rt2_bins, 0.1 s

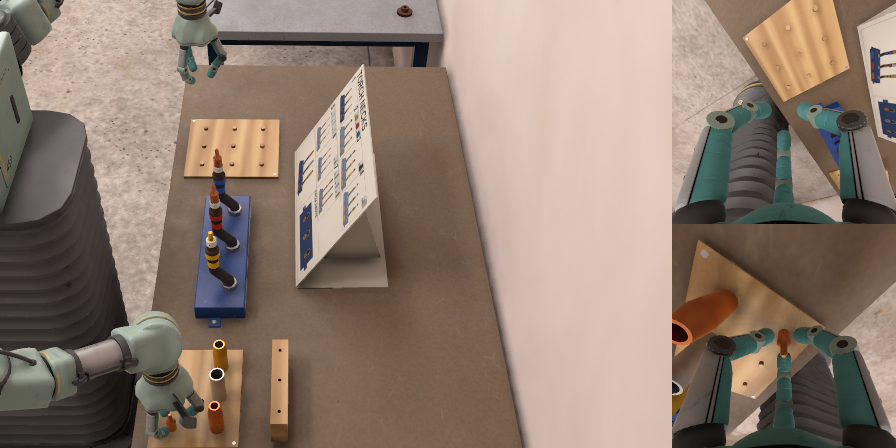R 406 -414 37, 0 1 -100, -100 -7 0, 28, tips 0 -21 146, 19 11 147, -19 11 147. L 413 327 245, 0 0 -100, 100 0 0, 35, tips 0 26 146, 22 -13 146, -22 -13 146. Base. Camera 627 -1221 1375, 5 69 -72, 100 -3 3

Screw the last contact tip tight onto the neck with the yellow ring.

0 128 128 128 127 127 129 205 128 128 128 128 128 128 128 128 128 128 128 128 128 128 128 191 128 128 128 128 128 128 128 128 128 128 128 128
